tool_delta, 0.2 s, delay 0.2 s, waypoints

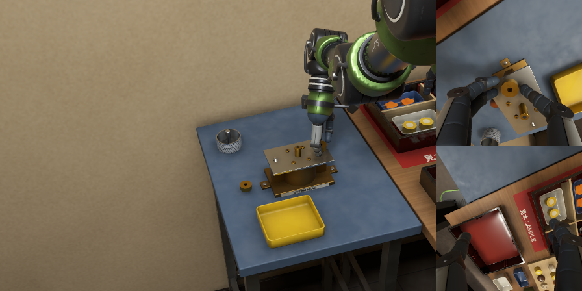R 400 770 1011, 0 100 0, 10 0 100, 126, tips 0 -75 146, 12 74 147, -12 74 147. L 148 868 1044, 1 100 2, -35 2 -94, 35, tips 0 26 145, 12 -25 147, -12 -26 147. Base. Camera 965, -7 63 77, 99 11 0

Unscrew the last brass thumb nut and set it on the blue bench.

R500499500500500500500 L499501498500503619499t500499500i500500500m500500500 B500500500
